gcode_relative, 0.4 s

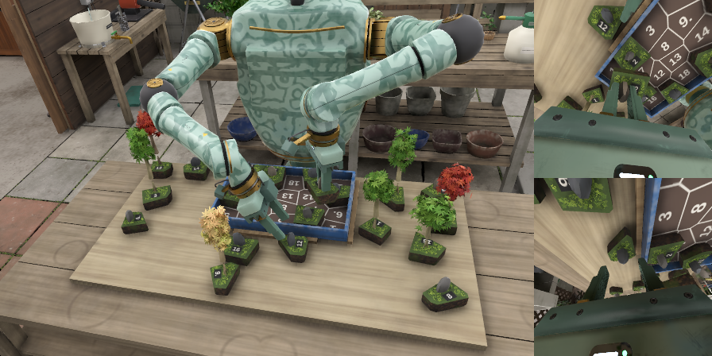R 539 35 109, -3 51 -86, -100 -6 0, 52. L 440 120 162, 0 1 -100, -88 -47 0, 16. Base. Camera 1210 227 794, -75 -24 -62, -24 97 -9

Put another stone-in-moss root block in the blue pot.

T1 G91 G1 X0.0 Y0.1 Z-0.3
T2 G91 G1 X-76.8 Y-57.0 Z-1.7 A0.0 B0.2 C-15.6 S0.0
